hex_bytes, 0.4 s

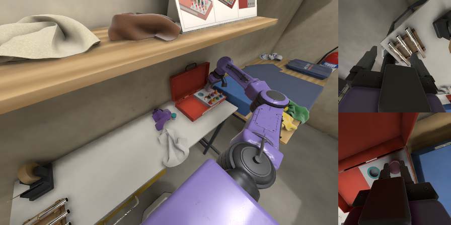R 292 496 697, -14 95 27, 88 0 47, 30. L -465 434 -102, 1 100 0, 21 0 98, 94. Base. Head -38 48. Camera 556, 0 74 67, 100 0 0

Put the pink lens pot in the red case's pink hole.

7DF801869800800800FFE800800800800800800000800800800800800
